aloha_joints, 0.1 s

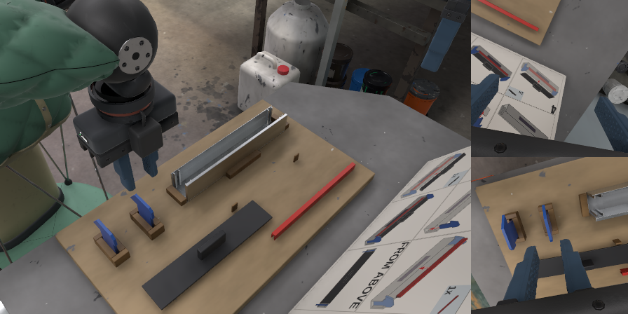R joints 132 37 -114 122 -60 77 -92, 587 -73 149, 0 -1 -100, 23 97 -1, 26. L joints 127 38 -112 80 117 -97 38, 858 267 282, 0 0 -100, 0 100 0, 110. Torso joints 490. Camera 868 -311 581, -33 58 -75, 85 53 5
[2.212, 0.656, -1.950, 1.390, 2.046, -1.693, 0.668, 1.00, 2.312, 0.640, -1.983, 2.129, -1.043, 1.348, -1.605, 0.23, 0.490]

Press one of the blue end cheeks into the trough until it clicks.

[2.213, 0.657, -1.950, 1.391, 2.046, -1.693, 0.669, 1.00, 2.287, 0.636, -2.000, 2.154, -1.079, 1.307, -1.577, 0.23, 0.491]
